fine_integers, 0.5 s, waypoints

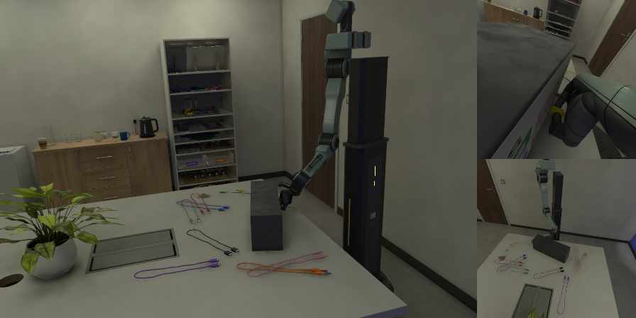R 126 406 786, 23 25 -94, 81 -59 4, 2, tips 21 40 129, 24 69 131, 8 54 76, -13 51 67. Base. Camera -1241 1668 1574, 78 -57 -26, -60 -80 -5
12583,40577,78624,-26560,-13596,-4871,167,2058,4038,12855,2424,6870,13149,798,5361,7604,-1344,5132,6731,0,0,0

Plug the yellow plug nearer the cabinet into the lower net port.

13208,41396,78727,-26495,-13603,-4830,0,2726,6840,11126,3089,4095,11063,795,5363,7679,-1347,5135,6722,6,0,-1
